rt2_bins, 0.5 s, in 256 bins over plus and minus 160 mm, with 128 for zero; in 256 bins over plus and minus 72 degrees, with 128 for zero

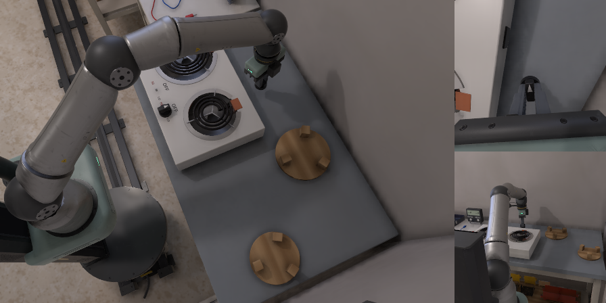R 692 106 65, 0 0 -100, 95 32 0, 13. Base. Camera 391 -322 868, 13 31 -94, 91 -41 -1

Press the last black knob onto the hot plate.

0 45 155 172 128 128 54 255 128 128 128
